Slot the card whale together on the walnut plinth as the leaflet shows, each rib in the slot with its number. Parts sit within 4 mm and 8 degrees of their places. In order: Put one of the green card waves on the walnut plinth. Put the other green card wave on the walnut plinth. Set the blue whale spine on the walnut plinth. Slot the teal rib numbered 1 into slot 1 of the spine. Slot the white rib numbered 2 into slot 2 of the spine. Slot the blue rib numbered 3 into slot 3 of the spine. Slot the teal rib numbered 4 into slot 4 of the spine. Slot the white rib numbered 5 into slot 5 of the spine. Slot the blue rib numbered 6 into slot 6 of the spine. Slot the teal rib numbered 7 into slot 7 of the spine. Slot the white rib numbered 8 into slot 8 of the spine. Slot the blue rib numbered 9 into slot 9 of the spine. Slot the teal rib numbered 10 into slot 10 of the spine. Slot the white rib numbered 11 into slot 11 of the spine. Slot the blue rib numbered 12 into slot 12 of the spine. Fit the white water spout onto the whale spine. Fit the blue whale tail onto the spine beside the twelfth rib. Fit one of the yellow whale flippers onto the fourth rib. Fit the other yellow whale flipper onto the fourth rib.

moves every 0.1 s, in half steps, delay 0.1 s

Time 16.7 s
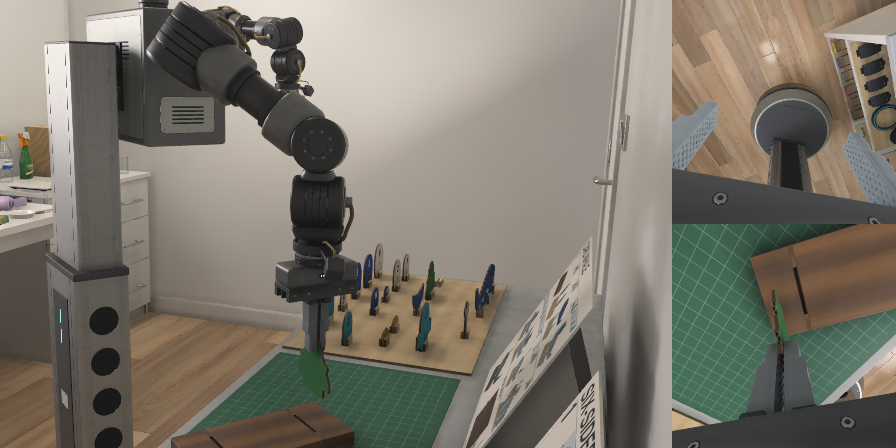C511 R494596502500600501415500447003e450489523 L468545768500600500559500419110e418466800

R489526469498496499500e500528500
R498520493
hold
hold
hold
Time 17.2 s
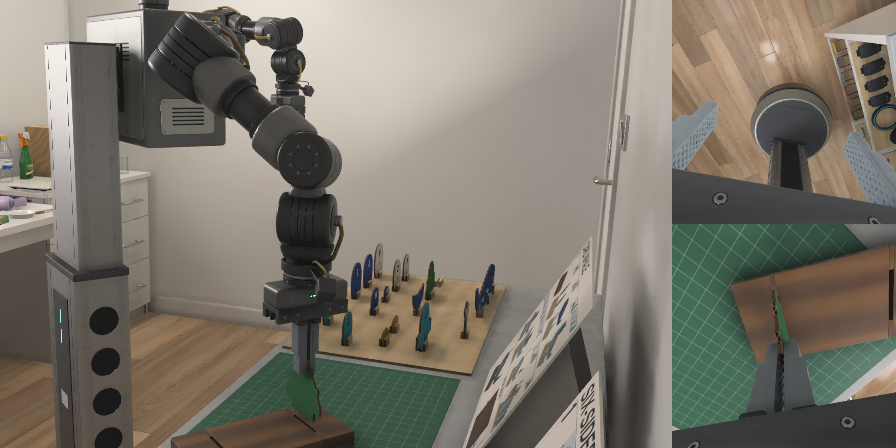C511 R493600498500600500416500445003e450493523 L468545768500600500559500419110e418467800

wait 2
R500502500
R503506499
R503510499
R503510499
R503510499
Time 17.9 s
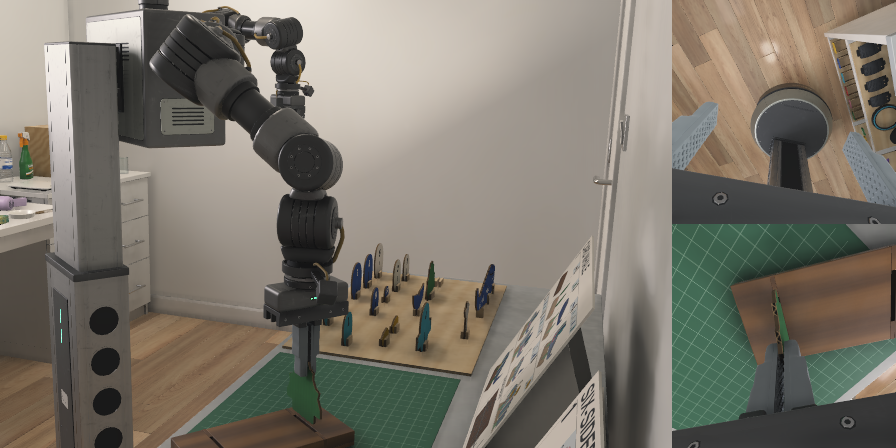C511 R493601498500600500416500445003e451494523 L468545768500600500559500419110e418467800

R502512501
R500512500
R500510500
R500510500
R499512502
